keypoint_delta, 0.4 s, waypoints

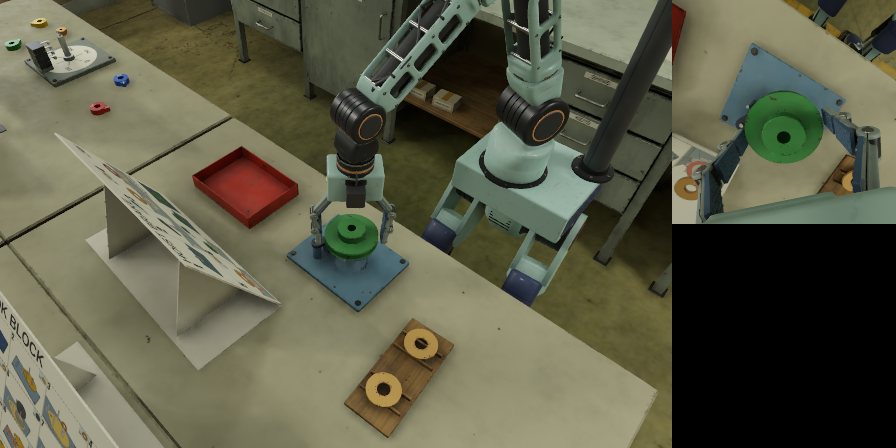R 33 748 649, -1 100 0, 100 1 3, 113. Base. Camera 835, 0 74 67, 100 0 0

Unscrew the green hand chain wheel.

R500500500541501600458499399 B500500500
